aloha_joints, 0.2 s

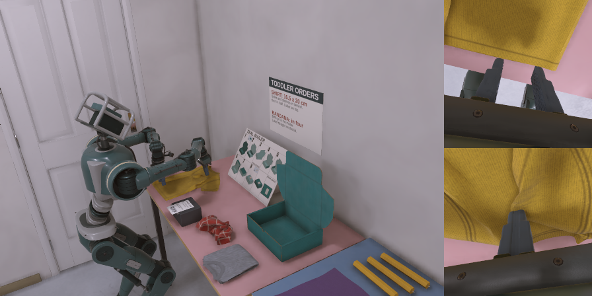R joints 89 -2 -97 54 -94 79 -122, 575 37 24, 15 -1 -99, 2 100 0, 0. L joints 85 18 -82 125 90 -98 106, 286 16 80, 0 0 -100, -1 -100 0, 38. Torso joints 294. Base. Camera -291 -1728 1055, 44 80 -41, 85 -51 -8
[1.489, 0.319, -1.431, 2.180, 1.570, -1.705, 1.848, 0.35, 1.556, -0.035, -1.698, 0.945, -1.642, 1.379, -2.122, 0.00, 0.294, 0.000, 0.000, 0.000]

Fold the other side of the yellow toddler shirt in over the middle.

[1.486, 0.277, -1.442, 2.149, 1.558, -1.701, 1.858, 0.32, 1.566, 0.011, -1.688, 0.982, -1.619, 1.405, -2.137, 0.14, 0.294, 0.000, 0.000, 0.000]
